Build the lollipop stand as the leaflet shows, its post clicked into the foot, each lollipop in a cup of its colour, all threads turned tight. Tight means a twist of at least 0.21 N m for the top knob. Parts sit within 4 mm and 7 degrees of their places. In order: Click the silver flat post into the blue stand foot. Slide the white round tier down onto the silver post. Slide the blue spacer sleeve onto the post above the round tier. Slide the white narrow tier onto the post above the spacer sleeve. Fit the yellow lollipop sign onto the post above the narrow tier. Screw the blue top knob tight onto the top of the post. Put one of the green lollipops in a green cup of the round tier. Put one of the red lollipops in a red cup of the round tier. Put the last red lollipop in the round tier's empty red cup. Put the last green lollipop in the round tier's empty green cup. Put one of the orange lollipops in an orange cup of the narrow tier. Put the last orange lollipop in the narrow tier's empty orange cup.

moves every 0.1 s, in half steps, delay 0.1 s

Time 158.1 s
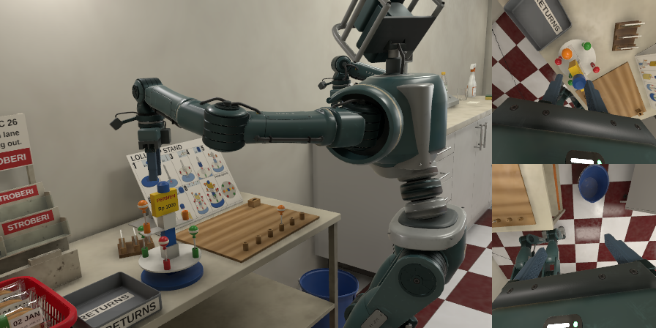C514 R588566654500600499553501585110e659537656 L442570519497600499502501600043e490533463

L596500575500552498500
L596502575500552498500
L596502575500554498500
L594500573500552498500
L594500573500552498500
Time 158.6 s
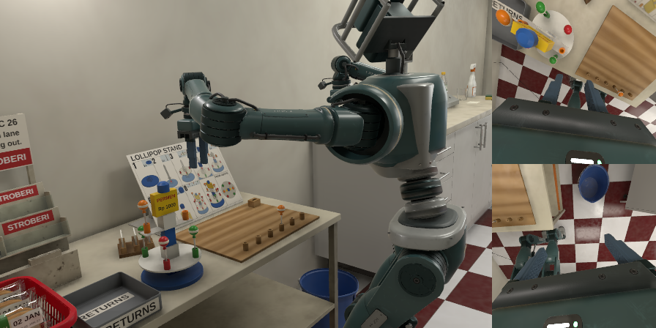C514 R588566654500600499553500585110e659537656 L467570540497600500551501586043e488531469

L594504573500552498500
L592508573500552498500
L589520568500552498500e494498570
L581534563500552498500
L574554557500552498500
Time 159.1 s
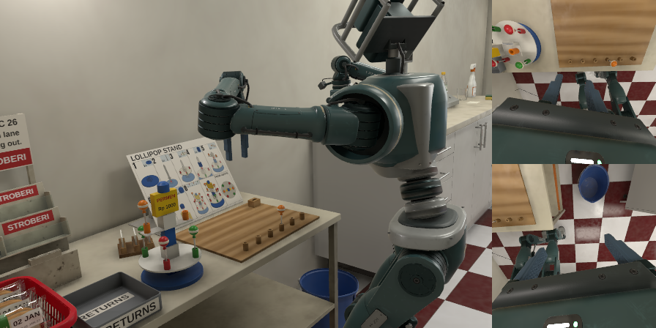C514 R588566654500600499553500585110e659537656 L495573562499600501588501547043e485531491

L568570554500552498500
L563582549500552498500
L559590547500552498500
L559594547500552500500
L557590545500550500500
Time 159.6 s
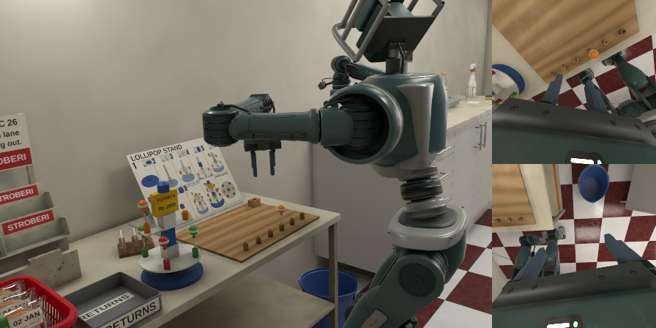C514 R588566654500600499553500585110e659537656 L513594576500600500600500498043e486542509

L546572535500540500500
L531550526502528500500
L517524512502514500500
L506506503
L498500500
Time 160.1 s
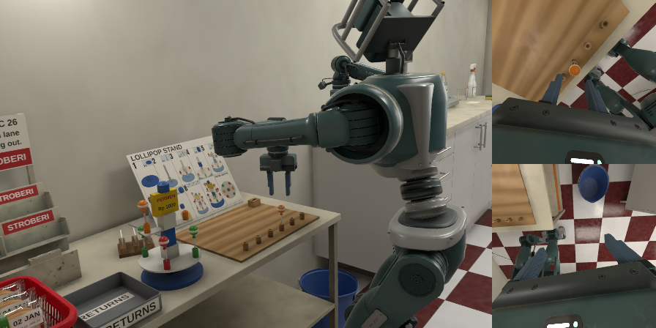C514 R588566654500600499553501585110e659537656 L522609584500600500596500471043e489548517

L498500500
hold
hold
L500518500500500498500
L502538502
L502554502
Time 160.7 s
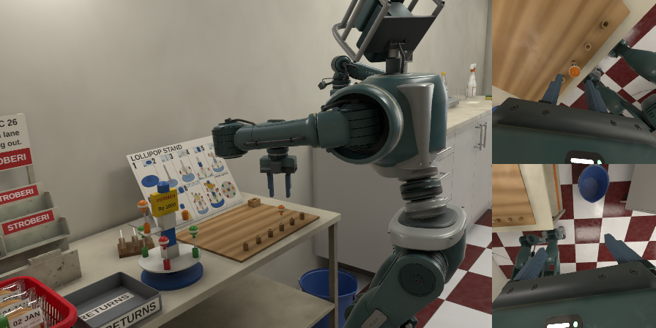C514 R588566654500600499553501585110e659537656 L522612584500600500596500471043e489549517

L502556502
L502548500
L502532500
L500516500
hold
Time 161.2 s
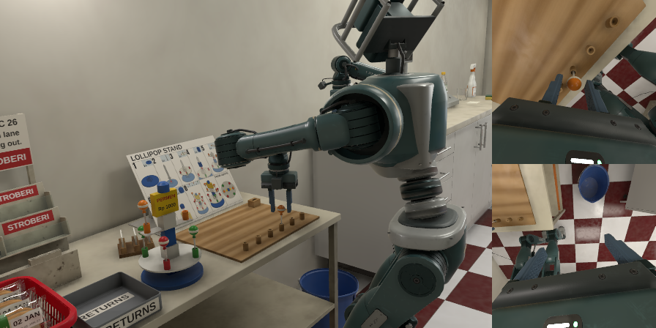C514 R588566654500600499553501585110e659537656 L522624584500600500596499471043e491556517

L500500500
hold
L500500500500500500478
hold
hold
hold
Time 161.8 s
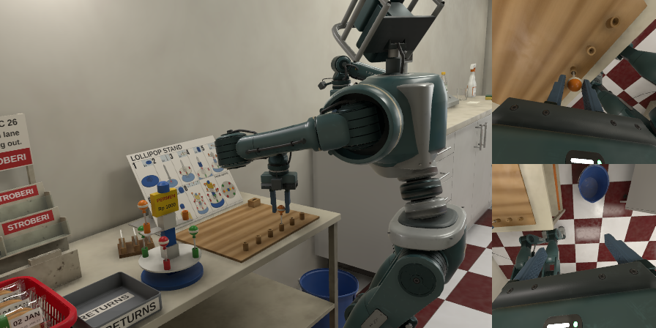C514 R588566654500600499553501585110e659537656 L522624584500600500596500471028e491556517

hold
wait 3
L500480500
L500458500
L496438498
L487426488500502500500e488456485
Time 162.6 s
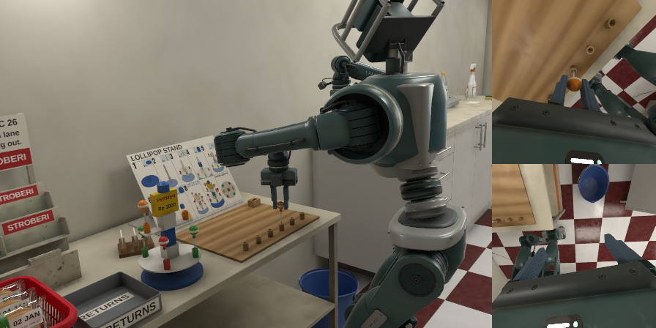C514 R588566654500600499553501585110e659537656 L522618584500600500596500471026e490552517

L459430469500504500500e481456458
L434444446500508500500e476464427
L417456432498510498500e478470411
L408458427498512500500
L408460427500512500500
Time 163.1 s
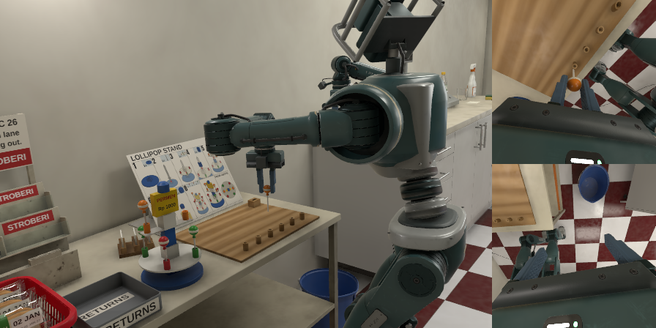C514 R588566654500600499553501585110e659537656 L507601571501600500594499465026e484542497

L408460425500510500500
L408460425500510500500
L408460427500512500500
L406460427498512500500
L406460425498510502500
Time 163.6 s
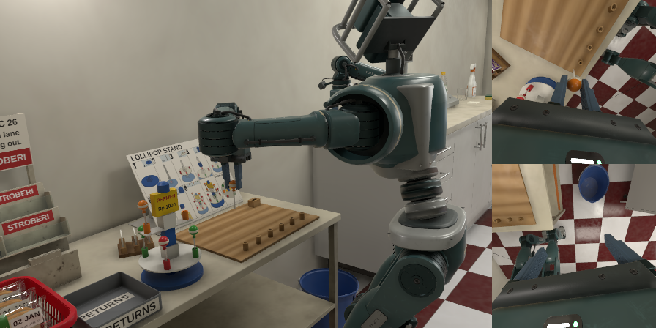C514 R588566654500600499553501585110e659537656 L484591552501600500590499456026e485539477

L408460427500510502500
L409460429500512500500e513484459
L426468441500510500500e509482475
L448478458500506502500
L474488479
